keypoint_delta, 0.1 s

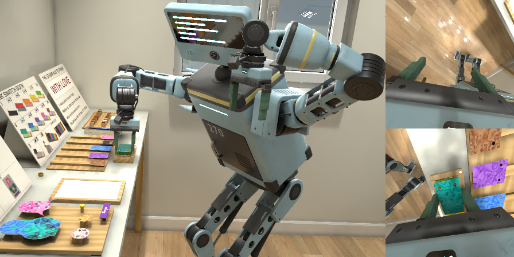R -237 529 1490, 0 100 -1, -100 0 -7, 53. L 166 244 1053, 0 100 0, -57 0 82, 110. Base. Camera 1378, 2 28 96, 100 -7 0

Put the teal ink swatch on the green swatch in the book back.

R500505500495500500505500500 B500500500
